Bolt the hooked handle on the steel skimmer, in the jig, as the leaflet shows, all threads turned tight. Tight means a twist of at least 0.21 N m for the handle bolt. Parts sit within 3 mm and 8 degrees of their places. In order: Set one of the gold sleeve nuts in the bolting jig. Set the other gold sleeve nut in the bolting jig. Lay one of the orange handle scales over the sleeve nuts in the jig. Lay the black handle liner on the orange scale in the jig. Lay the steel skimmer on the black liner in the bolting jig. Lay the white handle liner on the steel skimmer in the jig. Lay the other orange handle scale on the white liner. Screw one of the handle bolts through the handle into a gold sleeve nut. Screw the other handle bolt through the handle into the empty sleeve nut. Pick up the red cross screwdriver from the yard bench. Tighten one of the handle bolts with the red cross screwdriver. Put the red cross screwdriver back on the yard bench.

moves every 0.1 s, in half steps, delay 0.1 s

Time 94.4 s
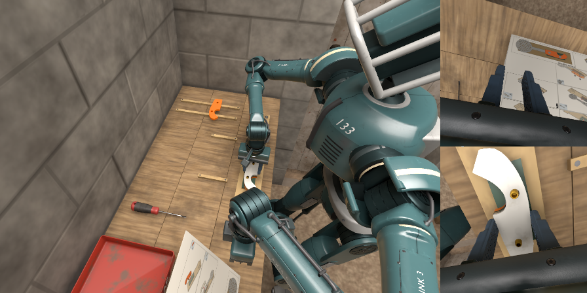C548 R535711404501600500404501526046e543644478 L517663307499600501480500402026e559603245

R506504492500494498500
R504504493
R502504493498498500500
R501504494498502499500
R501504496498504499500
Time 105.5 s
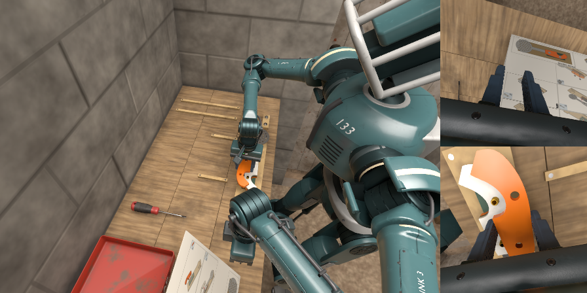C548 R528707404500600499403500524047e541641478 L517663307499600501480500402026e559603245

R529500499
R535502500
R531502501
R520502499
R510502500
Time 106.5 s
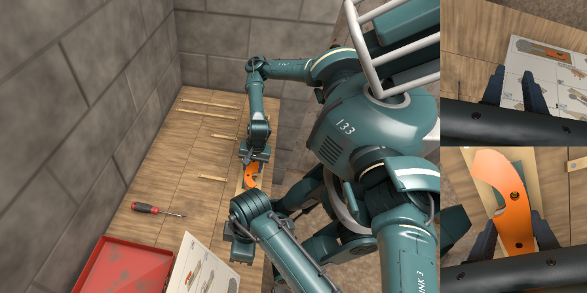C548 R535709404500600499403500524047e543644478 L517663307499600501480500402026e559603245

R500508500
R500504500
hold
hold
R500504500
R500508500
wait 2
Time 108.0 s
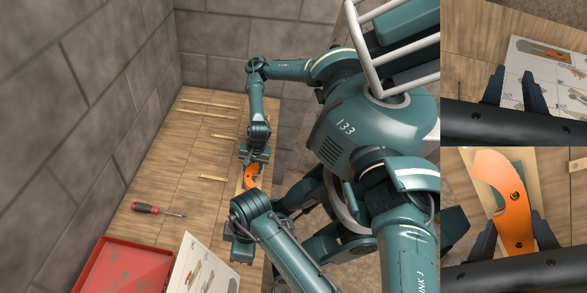C548 R535710403499600500403499525047e543644478 L517663307499600501480500402026e559603245

R507504504
R508504506
R501504506
R498504507
R499504502
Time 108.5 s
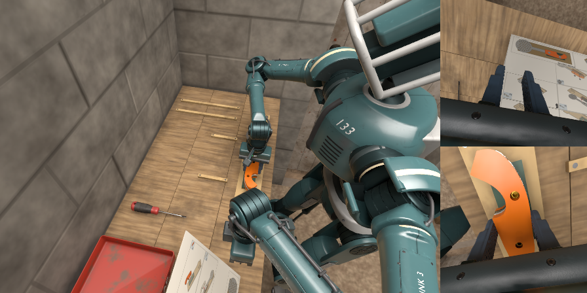C548 R535710404498600499403499524047e543644479 L517663307499600501480501402026e559603245

R501504498
R505504495
hold
R502506500
R500506502
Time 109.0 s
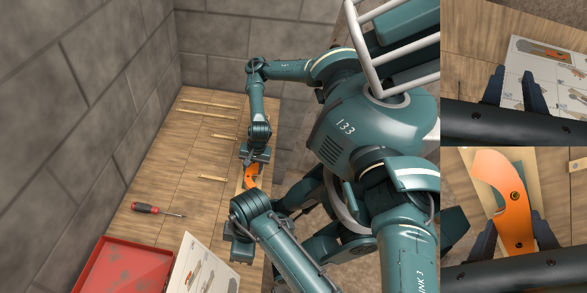C548 R535710403498600500403498525047e543645478 L517663307499600501480500402026e559603245

R500508502
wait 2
R500506502
R500504502
R500502500
R501502496
hold
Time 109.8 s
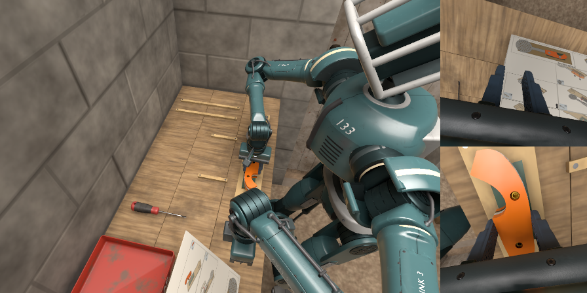C548 R535710403499600500403499525047e543645478 L517663307499600501480500402026e559603245

R502502500
R501504506
R502504510
R500504508
R497504505
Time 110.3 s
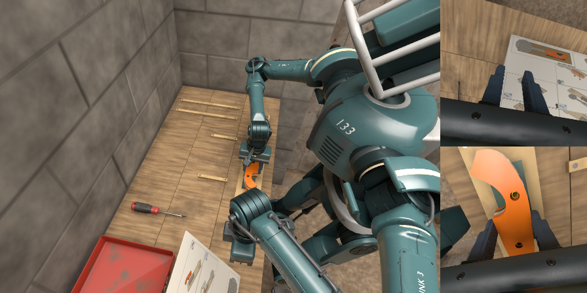C548 R535710404498600499403499524047e543644479 L517663307499600501480501402026e559603245

R494504501
R500504500
R504504499
R510504498
hold
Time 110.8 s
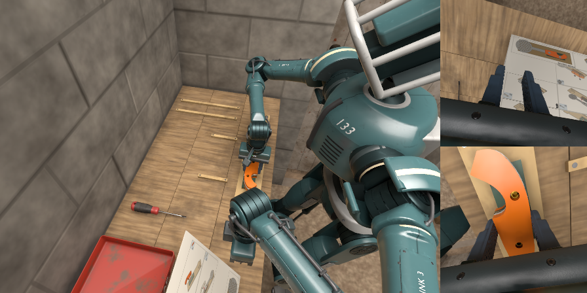C548 R535710404498600500403499525047e543645478 L517663307499600501480500402026e559603245

R504504501
R500506502
R500508502
hold
hold
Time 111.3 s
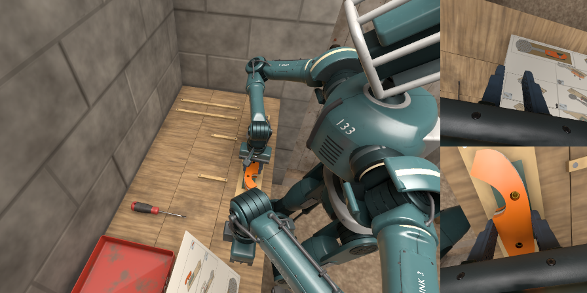C548 R535710404498600500403498525047e543645478 L517663307499600501480500402026e559603245

R502504501
R502502501
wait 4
R500504500
R502504501
hold
R500504502
R503504503
R504504501
hold
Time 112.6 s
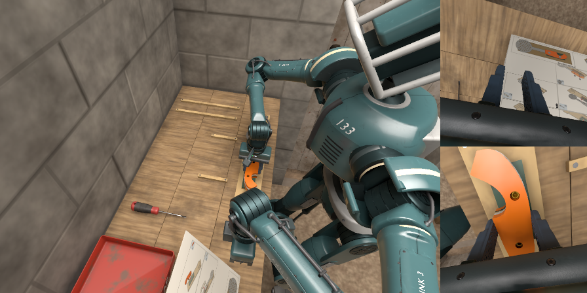C548 R535710404498600499403498525047e543645478 L517663307499600501480500402026e559603245

R504506499
hold
R501504498
hold
R500504500
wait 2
R499504502
hold
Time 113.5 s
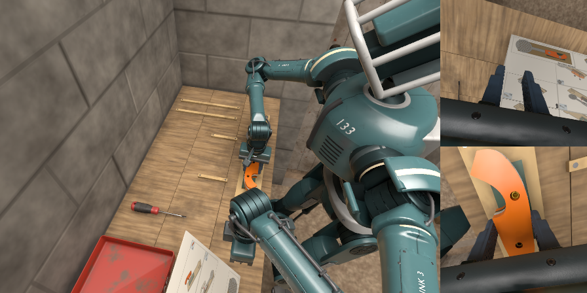C548 R535710404499600500403499525047e543645478 L517663307499600501480500402026e559603245

R499504504
R501504506
hold
R505504503
hold
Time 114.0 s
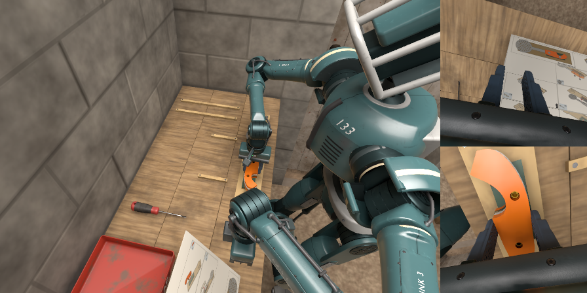C548 R535710404498600499403499524047e544644479 L517663307499600501480501402026e559603245

R507504504
R509504502
R510506500
hold
R508504498
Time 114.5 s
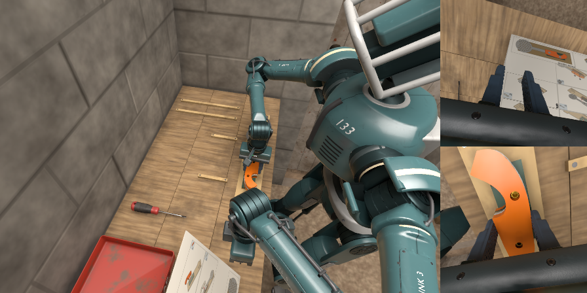C548 R536710404497600500403498525047e543645478 L517663307499600501480500402026e559603245

R509504496
R509506496
R507506494
R505504495
R503504497
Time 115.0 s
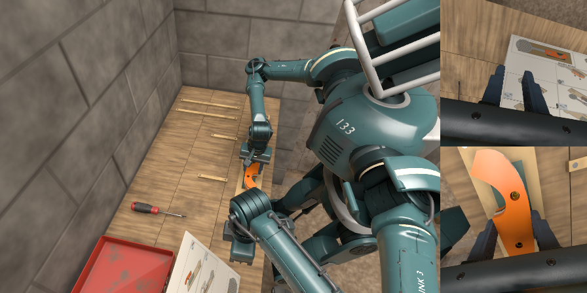C548 R536710403498600500403498525047e543645478 L517663307499600501480500402026e559603245

R503504497
R501504496
R500504498
R498504500
R499504502
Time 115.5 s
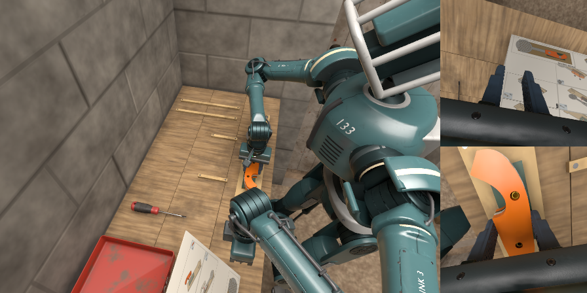C548 R535710403499600500403499525047e543645478 L517663307499600501480500402026e559603245

hold
R499504504
R498504507
R500504508
R501504506
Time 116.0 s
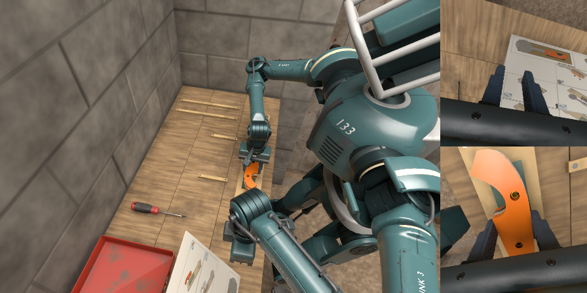C548 R535710404499600499403499524047e544644479 L517663307499600501480501402026e559603245

R503504505
R505504505
R507504504
R507504504
R509506504
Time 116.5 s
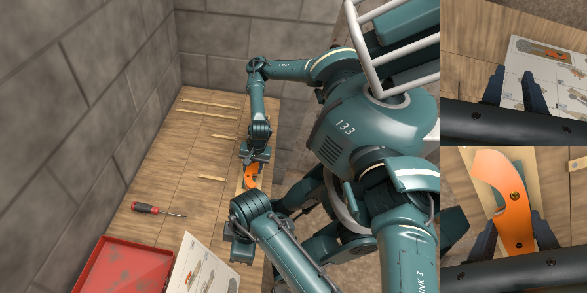C548 R535710404498600499403498524047e544645479 L517663307499600501480501402026e559603245

R509506502
R508506500
hold
R508504498
hold
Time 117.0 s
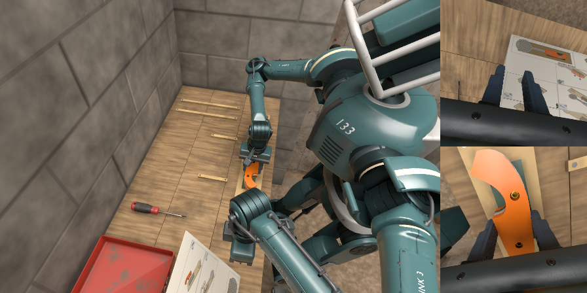C548 R536710404498600500403498525047e543645478 L517663307499600501480500402026e559603245

hold
R506506501
R506506501499500496500
R506504499499502496500
R506504501
R504504501500496498500
R504506501500494498500
R506504501
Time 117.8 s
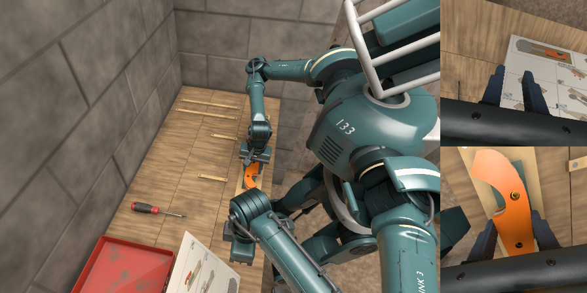C548 R536710404498600499403498524047e543645478 L517663307499600501480500402026e559603245

R506504501499500496500
R504504501499504496500
R506506499
R506504501500500498500
R506504501500494498500
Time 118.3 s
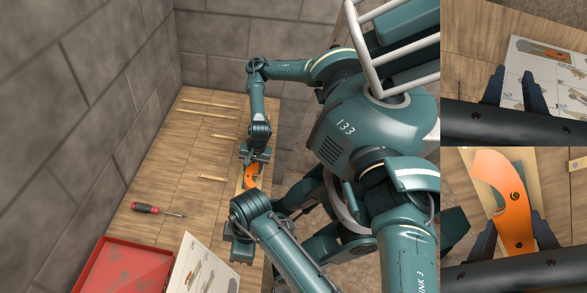C548 R536710404498600499403498525047e544645478 L517663307499600501480500402026e559603245

hold
R506506499501498498500
R504504499501504498500
R506504499499506496500
R504504499499500496500
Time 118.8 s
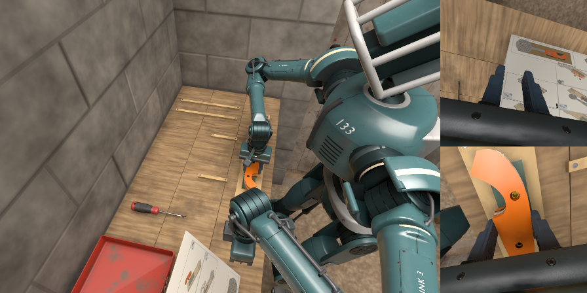C548 R536710404498600500403498525047e543645478 L517663307499600501480500402026e559603245

R504504499500494498500
R502506500500494498500
R502504500
hold
R502504501500504498500
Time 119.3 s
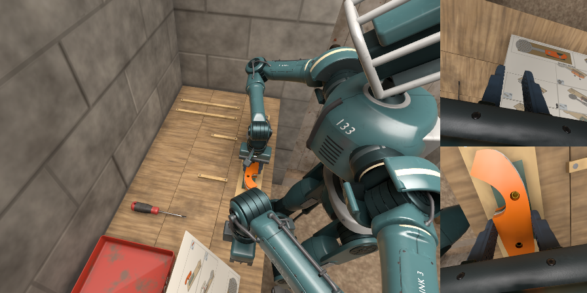C548 R535710404498600500403498523047e543645478 L517663307499600501480500402026e559603245

R502504501500506498500
R504504501500502498500
R503504503500496498500
R503504503500494498500
R505504503
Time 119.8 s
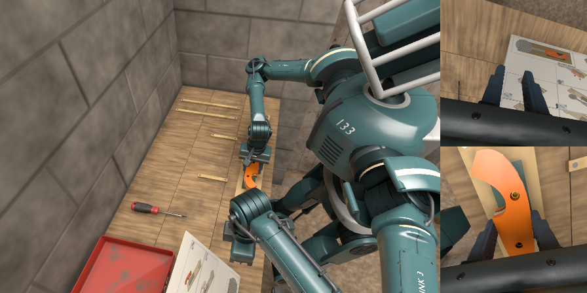C548 R535710404498600499403499524047e544645478 L517663307499600501480500402026e559603245

R506506501500502498500
R506506501500506498500
R506504501
R506504501501498498500
R508504498501494498500
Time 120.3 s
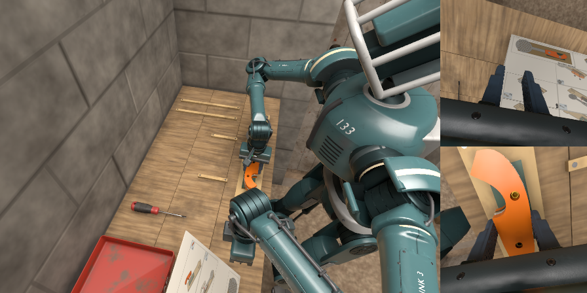C548 R536710404498600499403498525047e544645478 L517663307499600501480500402026e559603245

R506504499
R504504499499500496500
R503504497499504496500
R501504498
R502504500
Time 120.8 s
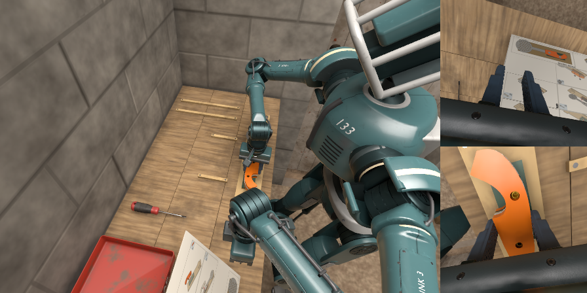C548 R536710403498600500403498525047e543645478 L517663307499600501480500402026e559603245

R500504500498496499500
R500504502498494499500
R499504502
R499504502500502498500
R500504502500506498500
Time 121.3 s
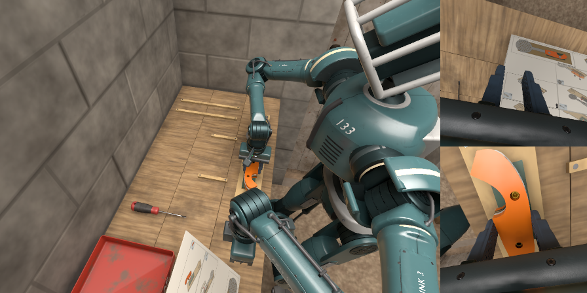C548 R535710404499600499403499523047e544645478 L517663307499600501480500402026e559603245

R501504504
R501504506500500500500
R503504505502494500500
hold
R505506505501500498500
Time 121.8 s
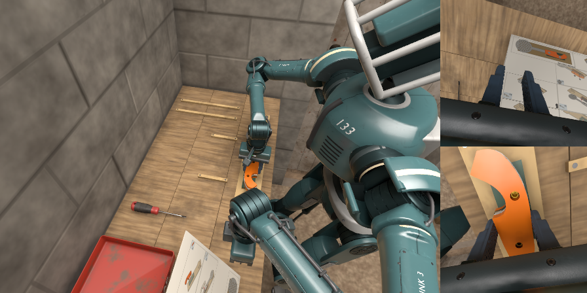C548 R535710404498600499403499523047e544645479 L517663307499600501480501402026e559603245

R507504504500506498500
hold
R509506502501502498500
R509506502501496498500
hold
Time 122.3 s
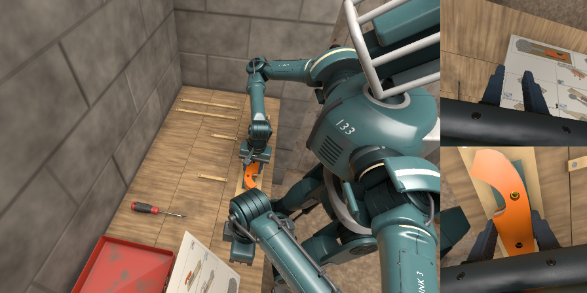C548 R536710404497600499403498525047e544645479 L517663307499600501480500402026e559603245

R510504500501496496500
R510504498
R509506496501500496500
R507506496499504496500
R507504496499504496500
